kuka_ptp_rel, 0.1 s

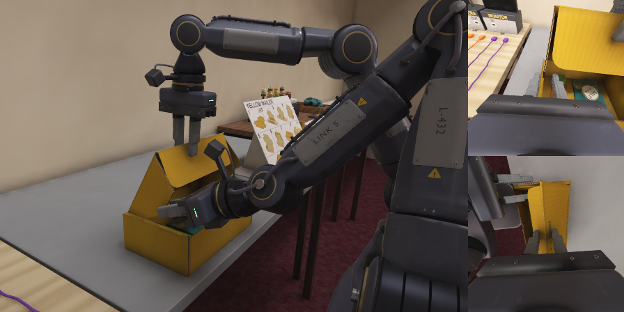R joints -39 44 -8 55 -11 92 -56, 507 28 218, 2 1 -100, 100 -1 2, 26. L joints -88 48 -77 138 1 -30 30, 474 117 125, 92 0 -39, 1 -100 1, 25. Torso joints 374. Base. Camera 108 554 396, 46 -84 -28, -87 -49 5

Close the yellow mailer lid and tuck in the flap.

R: PTP_REL {A1 0.06, A2 0.06, A3 0.00, A4 -0.07, A5 0.01, A6 0.01, A7 -0.05}
R: GRIP(22.6)
L: PTP_REL {A1 -1.24, A2 -4.24, A3 -4.27, A4 1.66, A5 -3.22, A6 -0.24, A7 -2.27}
